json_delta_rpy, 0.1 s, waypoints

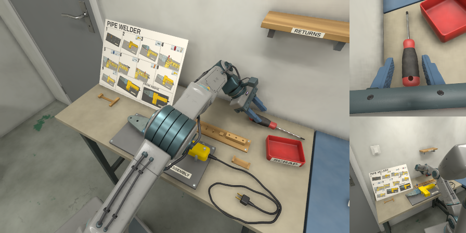R 758 -99 37, 24 -75 -62, -97 -14 -20, 47. Camera 192 -193 567, 49 46 -74, 67 -74 -3

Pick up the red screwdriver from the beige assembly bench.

{"arm": {"position": {"x": -17.5, "y": 2.6, "z": 22.0}, "rotation": {"roll": -0.2, "pitch": -0.1, "yaw": -0.3}}}
